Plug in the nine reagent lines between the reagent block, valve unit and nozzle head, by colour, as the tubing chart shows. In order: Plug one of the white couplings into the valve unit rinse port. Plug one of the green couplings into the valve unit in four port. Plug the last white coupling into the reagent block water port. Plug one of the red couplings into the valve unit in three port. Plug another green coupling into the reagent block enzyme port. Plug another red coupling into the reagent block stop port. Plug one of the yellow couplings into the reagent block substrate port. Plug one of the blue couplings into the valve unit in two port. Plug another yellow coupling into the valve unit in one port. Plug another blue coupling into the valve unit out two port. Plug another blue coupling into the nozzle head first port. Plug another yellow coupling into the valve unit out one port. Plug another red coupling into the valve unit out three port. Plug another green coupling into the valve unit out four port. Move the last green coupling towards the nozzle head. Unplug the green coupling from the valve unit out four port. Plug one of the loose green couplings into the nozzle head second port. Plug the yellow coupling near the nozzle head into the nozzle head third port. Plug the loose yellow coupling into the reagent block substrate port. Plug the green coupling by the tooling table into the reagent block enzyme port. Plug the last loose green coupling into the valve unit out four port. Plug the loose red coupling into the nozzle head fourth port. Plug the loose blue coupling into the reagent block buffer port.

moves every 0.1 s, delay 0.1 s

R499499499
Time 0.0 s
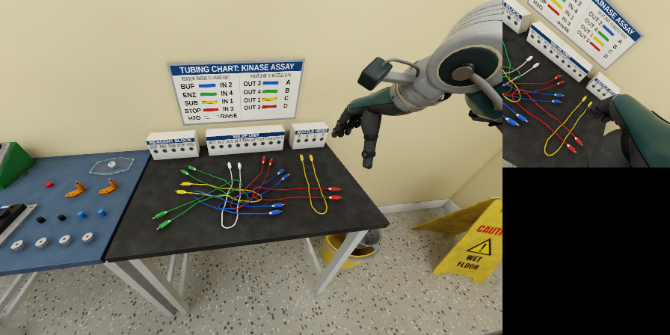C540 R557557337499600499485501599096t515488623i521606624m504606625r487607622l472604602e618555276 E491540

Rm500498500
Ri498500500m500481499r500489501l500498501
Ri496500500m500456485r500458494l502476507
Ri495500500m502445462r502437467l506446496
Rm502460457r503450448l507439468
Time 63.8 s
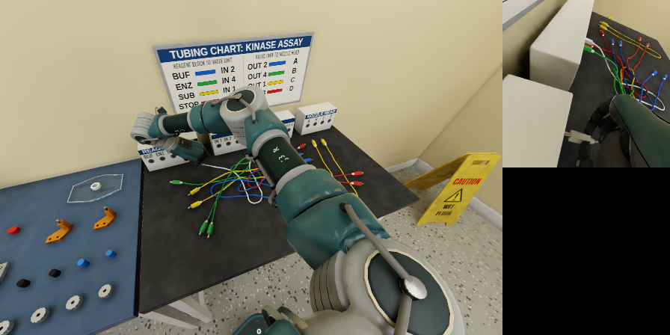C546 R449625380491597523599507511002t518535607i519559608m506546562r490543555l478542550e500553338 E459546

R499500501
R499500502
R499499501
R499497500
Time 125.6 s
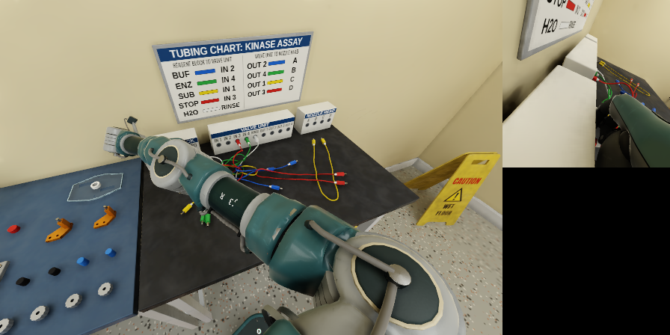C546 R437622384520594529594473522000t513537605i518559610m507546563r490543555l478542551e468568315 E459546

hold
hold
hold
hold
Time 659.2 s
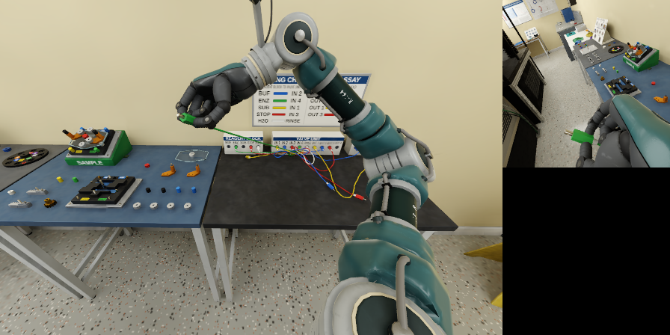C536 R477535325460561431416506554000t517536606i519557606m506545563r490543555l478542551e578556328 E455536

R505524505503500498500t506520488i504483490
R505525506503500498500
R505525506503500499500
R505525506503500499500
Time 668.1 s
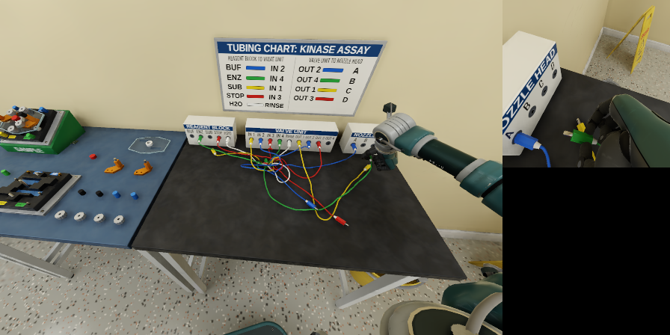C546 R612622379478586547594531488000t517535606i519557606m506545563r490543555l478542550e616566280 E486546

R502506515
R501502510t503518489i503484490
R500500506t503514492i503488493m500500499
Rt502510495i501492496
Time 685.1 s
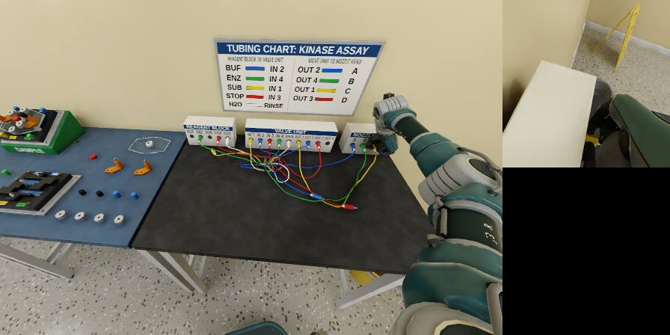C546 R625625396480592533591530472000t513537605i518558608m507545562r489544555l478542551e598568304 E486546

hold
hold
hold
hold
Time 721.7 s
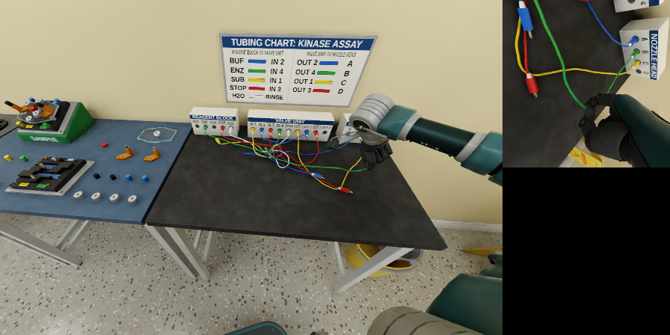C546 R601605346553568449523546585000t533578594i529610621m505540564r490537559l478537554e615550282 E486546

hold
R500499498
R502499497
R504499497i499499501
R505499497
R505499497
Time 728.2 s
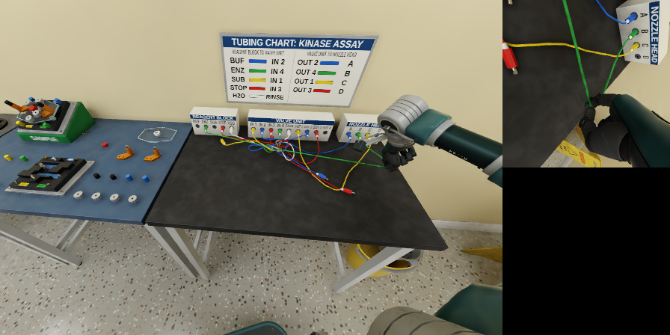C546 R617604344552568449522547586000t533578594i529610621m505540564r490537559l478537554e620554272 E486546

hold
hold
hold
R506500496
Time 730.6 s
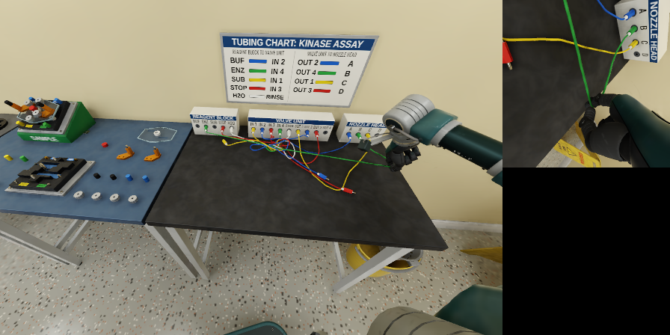C546 R620604344553568449521547586000t533578594i529610621m505540564r490537559l478537554e621554272 E486546

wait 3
Ri493494503
hold
hold
Ri493492503
Ri493491503
hold
hold
R506500495499503498500i493492503
hold
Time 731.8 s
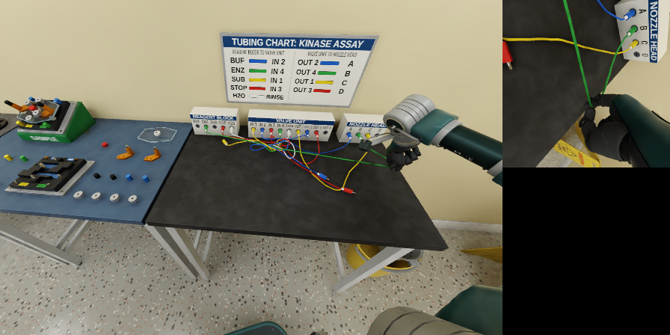C546 R620604344553568449521547586000t533578594i529610621m505540564r490537559l478537554e621554272 E486546

R507500495i492492503
R507500496
hold
hold
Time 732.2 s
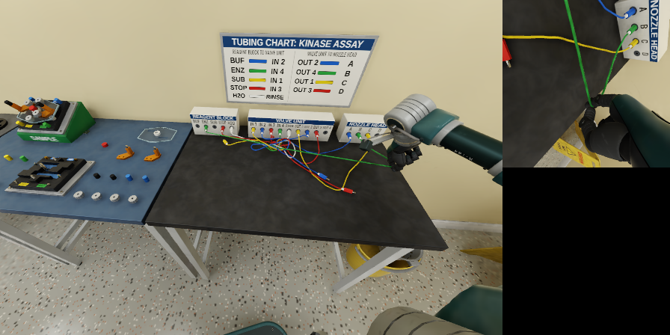C546 R621604344553568449521547586000t533578594i528610622m505540564r490537559l478537554e621554272 E486546

hold
R507501495i493492502
R508501495
hold
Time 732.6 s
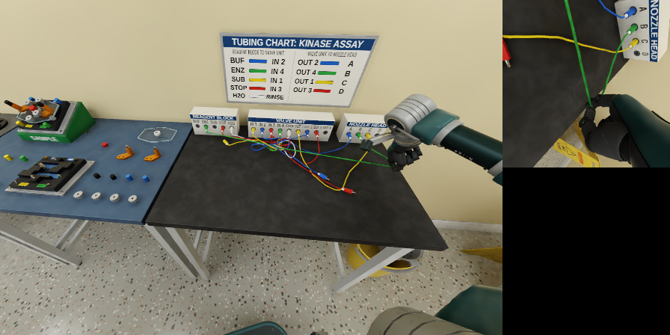C546 R622604344553568449521547586000t533578594i528609621m505540564r490537559l478537554e621554271 E486546

Ri494493502
hold
hold
R507500496i494494503
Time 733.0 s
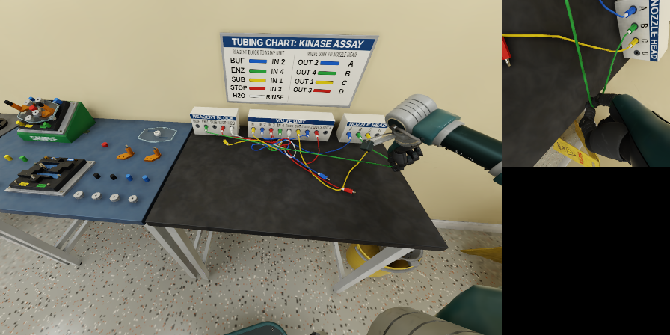C546 R622604344553568449521547586000t533578594i528609621m505540564r490537559l478537554e621554271 E486546

R508500496
hold
hold
hold
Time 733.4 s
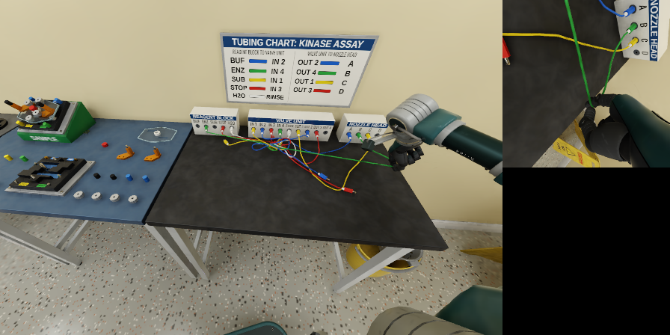C546 R622604345553568449521547586000t533578594i529611621m505540564r490537559l478537554e621554271 E486546

R507500495i493491503
R509500495
Ri493491503
R507501495
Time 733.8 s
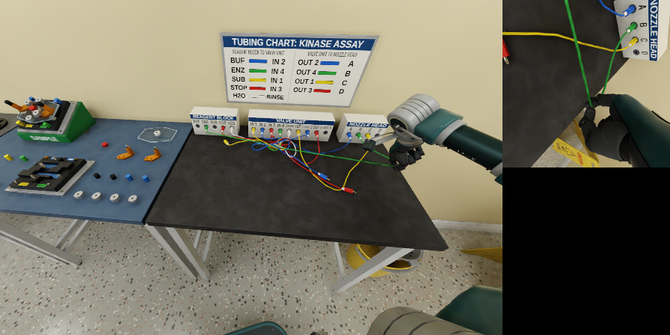C546 R623604345553568449521547586000t533578594i529610621m505540564r490537559l478537554e621555271 E486546

hold
hold
hold
R507500495
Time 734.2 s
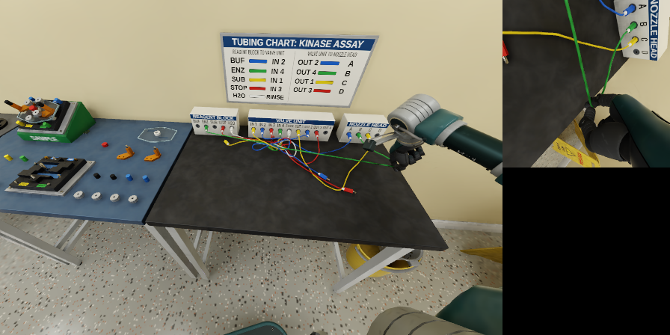C546 R623604345553568449521547586000t533578594i529610621m505540564r490537559l478537554e621555271 E486546

R508500495i492492503
R508500495
hold
Ri492491503
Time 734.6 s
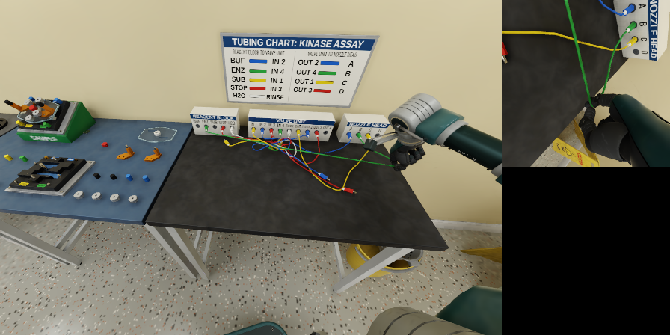C546 R624604345553568450521547586000t533578594i529611621m505540564r490537559l478537554e621555271 E486546

hold
hold
R508501495
R509501495
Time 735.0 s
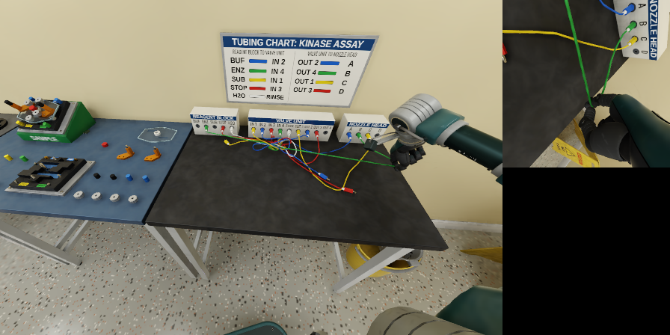C546 R624604345553568450521547586000t533578594i529610621m505540564r490537559l478537554e621555271 E486546

hold
Ri491491503
R507500495
hold
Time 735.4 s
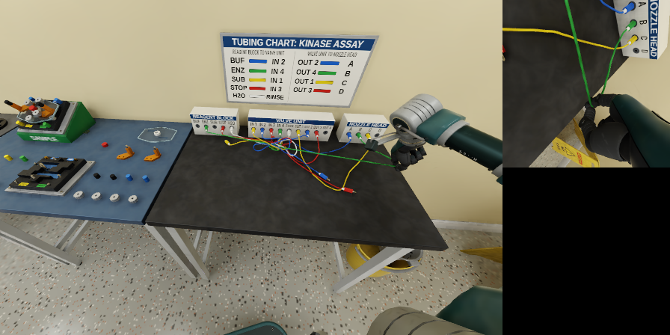C546 R625604345553568450521547586000t533578594i529610621m505540564r490537559l478537554e621555271 E486546

hold
hold
R500500495i492492503
R495501496
R491501497i494492503
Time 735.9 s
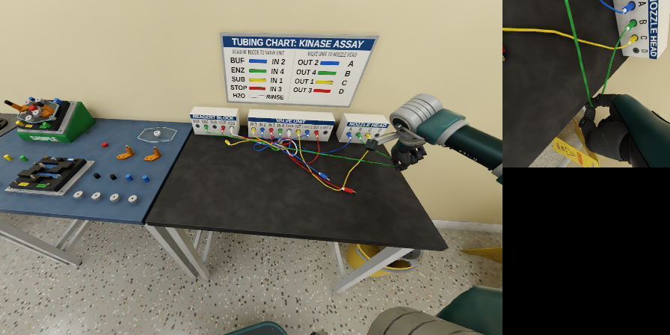C546 R624604345553568449521547586000t533578594i526609622m505540564r490537559l478537554e621554271 E486546

R489500498
R488500499i496494502
R488500499500503499500i498495501
R486499499i500497501
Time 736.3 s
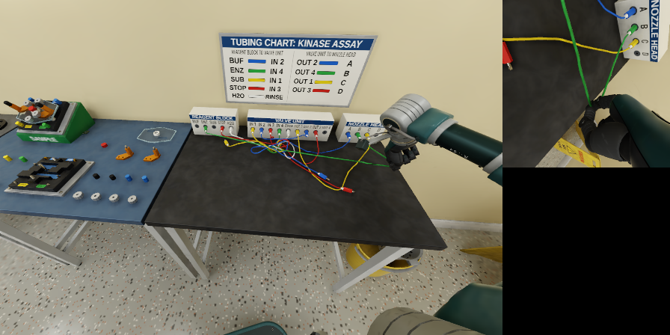C546 R618605346553567448523547585000t533578594i524606623m505540564r490537559l478537554e619553275 E486546

R485499500i501498500
R485499501500501499500i501499500
R485499501i502500500
R485499500i502502500
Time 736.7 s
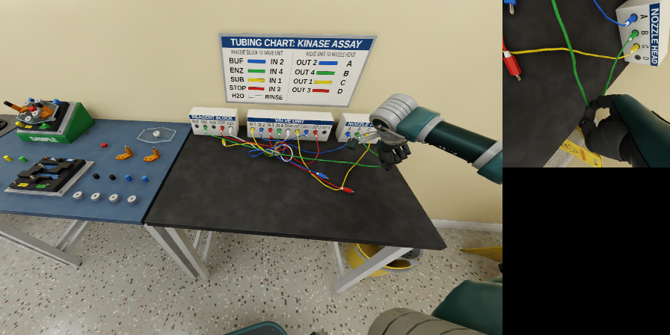C546 R612605346552567447525547585000t533578594i525605623m505540564r490537559l478537554e618552278 E486546

R486499500500501500500i502502499
R491500500i502502499
hold
Ri501502499
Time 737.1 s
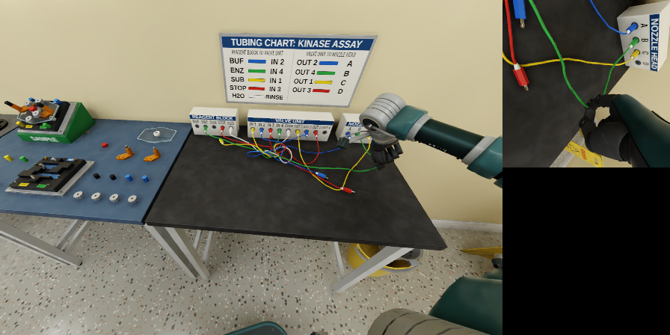C546 R608605347552567447526547584000t533578594i528608622m505540564r490537559l478537554e617552280 E486546

hold
hold
hold
hold
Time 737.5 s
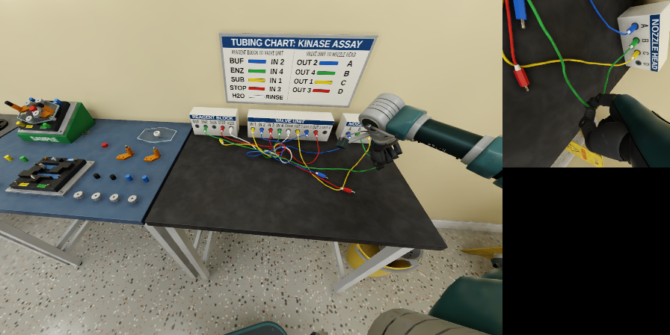C546 R608605347552567447526547584000t533578594i529610621m505540564r490537559l478537554e617552280 E486546

R499498500
hold
hold
hold
R498507498505502504500
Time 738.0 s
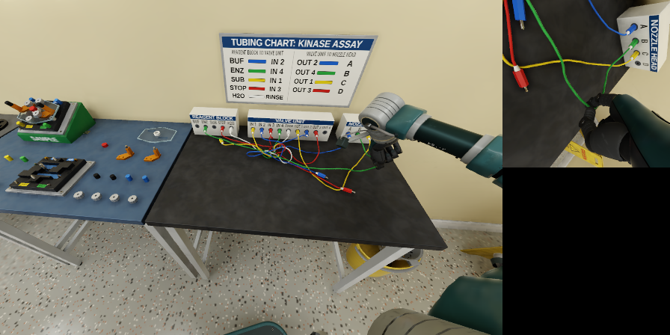C546 R608604347552567447526547584000t533578594i529610621m505540564r490537559l478537554e616551281 E486546

R497515498510505507500
R498519498513506509500
R498520499514505510500
R497520499515505511500
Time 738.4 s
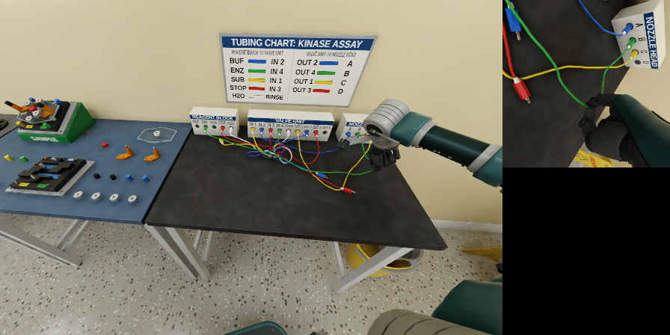C546 R607611347541579454527537589000t533578594i529610621m505540564r490537559l478537554e619554274 E486546

R496520499515505512500
R496519499514504511500
R496518501514503511500
R492515505515502510500
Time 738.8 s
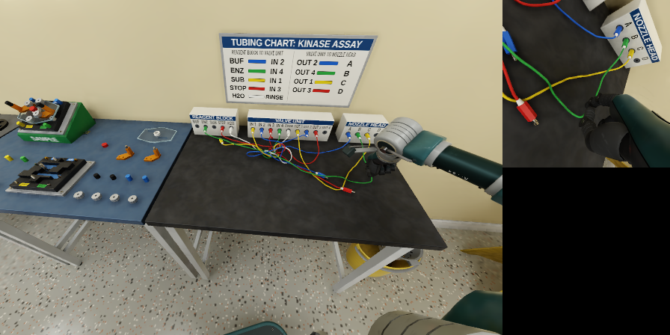C546 R605621349525592470528523593000t533578594i529610621m505540564r490537559l478537554e622557265 E486546

R490512509515502509500
R486508512514502508500
R485503513513502507500
R486490512509504503500
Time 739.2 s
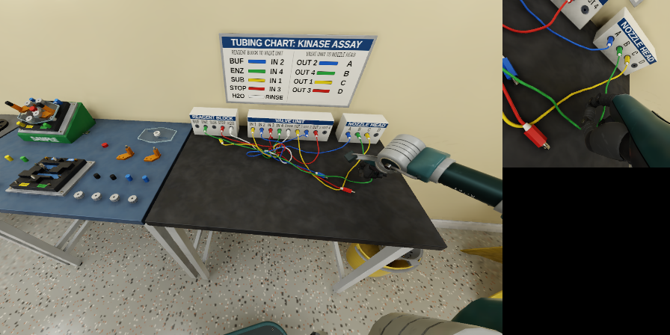C546 R600626354512599489529507595000t533578594i529610621m505540564r490537559l478537554e623558262 E486546

R487478509504506499500
R487471507500508497500
R488470506499508496500
R490473504499507497500
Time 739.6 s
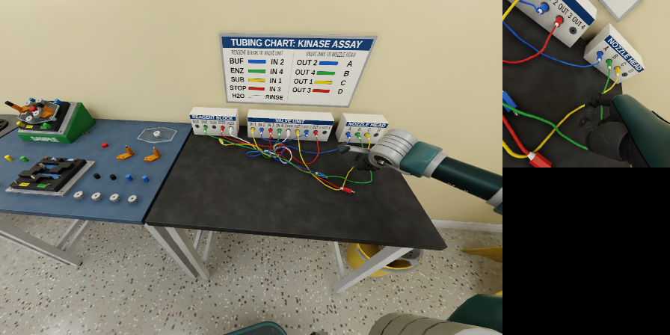C546 R595617358512599493538501592000t533578594i529610621m505540564r490537559l478537554e621556268 E486546

R492478503499506497500
R495487501499504498500
hold
R499499499
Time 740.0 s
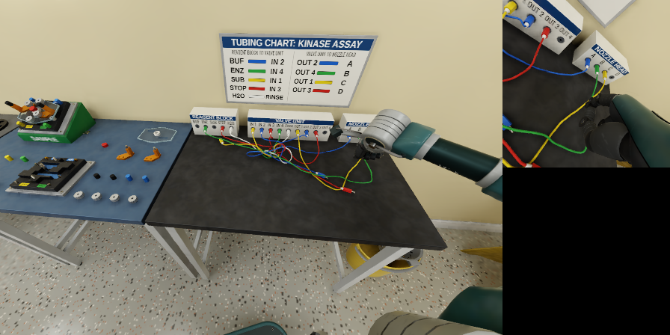C546 R592609360515598491545501589000t533578594i529610621m505540564r490537559l478537554e620555272 E486546

hold
R497499499
R487499500499503499500
R474500502499507497500
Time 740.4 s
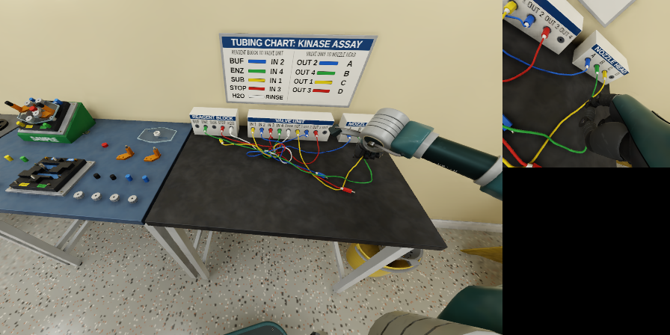C546 R590609360515598490546502589000t533578594i529610621m505540564r490537559l478537554e619555274 E486546

R459500504498510496500
R450499505497513495500
R446499506497515495500
R445499506496515494500e456488555
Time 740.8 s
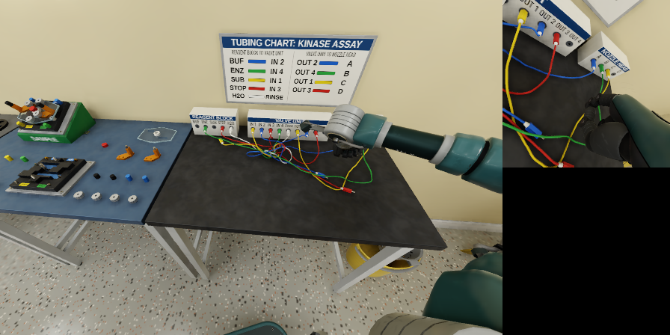C546 R571609362519597484562501579000t533578594i529610621m505540564r490537559l478537554e608551295 E486546

R446500505496515495500
R447502506496515495500
R452507507495514496500e447495539
R458510509495513497500e445489533
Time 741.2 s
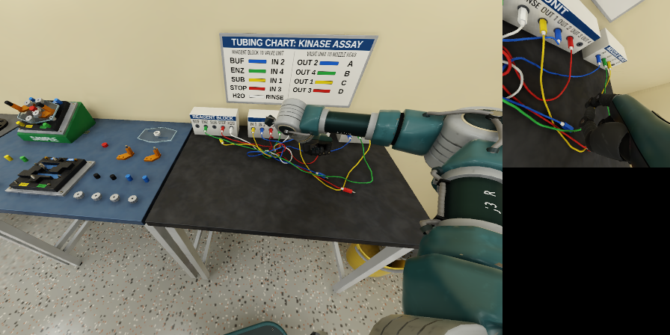C546 R550611365522594473577500563000t533578594i529610621m505540564r490537559l478537554e586548314 E486546

R464512509496513497500e448491526
R467513509496512497500e449494521
R469515509496512498500e451504518
R471514510497511498500e452508515
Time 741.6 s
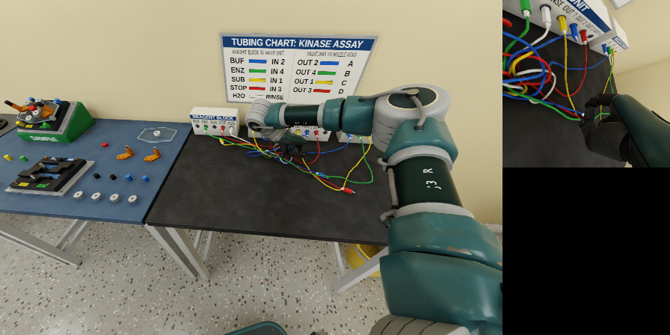C546 R535616369520591463588500548000t533578594i529610621m505540564r490537559l478537554e564545324 E486546

R475513509497510498500e457508510
R479509506498508499500e465508507
R488505503499504500500
hold
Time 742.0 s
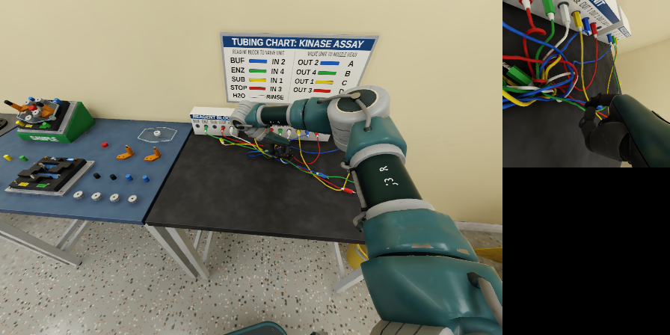C546 R527621372517589458593500537000t533578594i529610621m505540564r490537559l478537554e551548327 E486546

R500500498500500500500
hold
R498499499500501500500
R496497500500507503500
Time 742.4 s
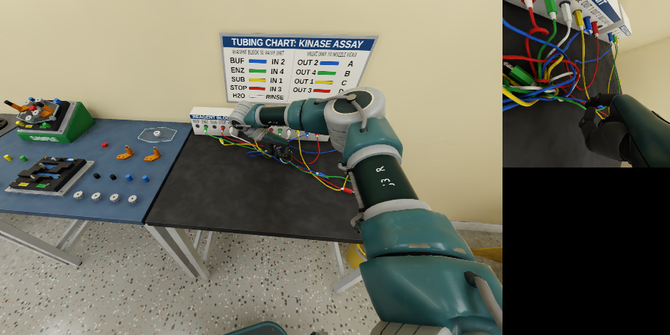C546 R527621372516589458593501537000t533578594i529610621m505540564r490537559l478537554e550548327 E486546

R495495501499514506500
R495494502499518508500
R493494502500520509500
R493496501500521509500
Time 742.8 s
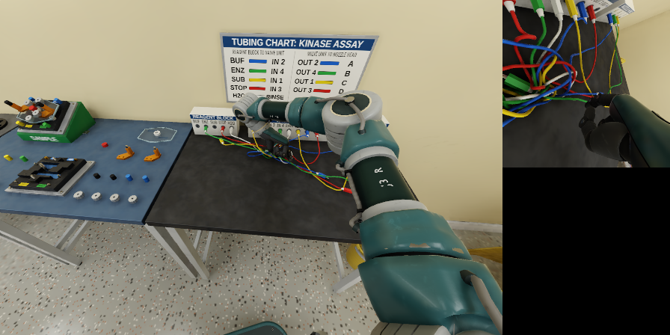C546 R523619373496589455598511513000t533578594i529610621m505540564r490537559l478537554e549550327 E486546

R493498501501521510500e500501500
R493500501502521510500e503501500
R492500501503522509500e504503501
R492504501503522509500
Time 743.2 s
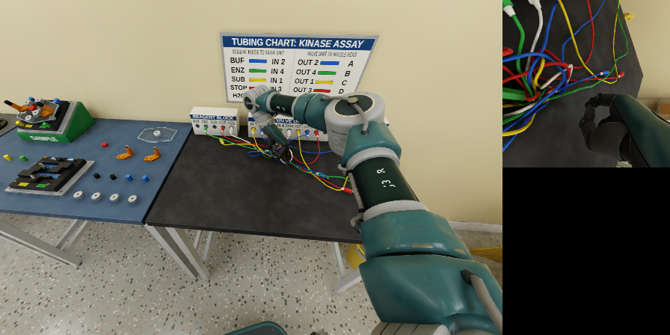C546 R519619374470588463595525483000t533578594i529610621m505540564r490537559l478537554e551551327 E486546

R493505502504521509500
R494505501504518508500
R495504500503515506500
R496502499
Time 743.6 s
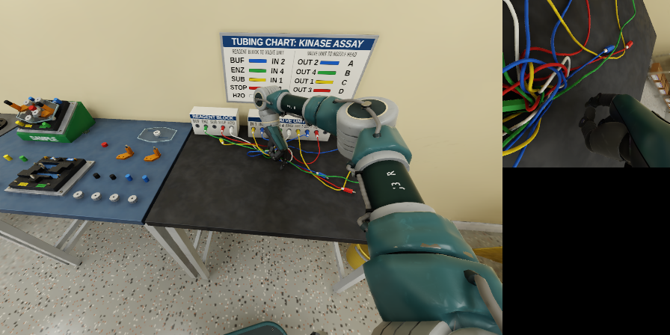C546 R516621376452585478584537460000t533578594i529610621m505540564r490537559l478537554e557552326 E486546

R498500498501503501500
hold
R500499499500500500500
hold
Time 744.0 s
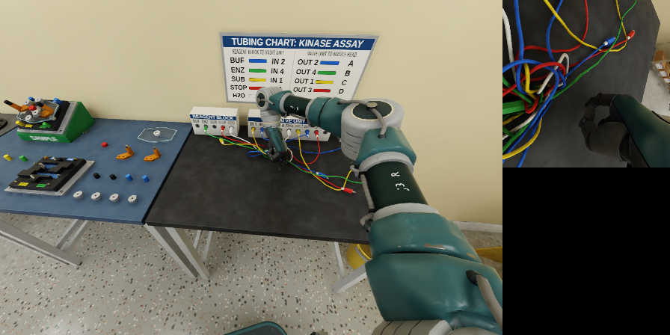C546 R516621376451585480582538458000t533578594i529610621m505540564r490537559l478537554e558553326 E486546

hold
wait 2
R499500497
hold
hold
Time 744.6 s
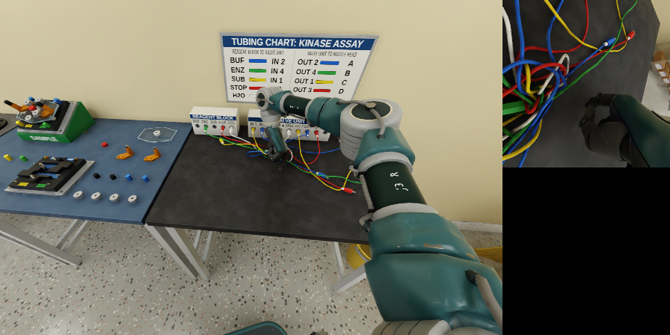C546 R516621376451585479583537458000t533578594i529610621m505540564r490537559l478537554e558553326 E486546

hold
R499487498501499500500
R498477498501496499500
R492476497503488497500
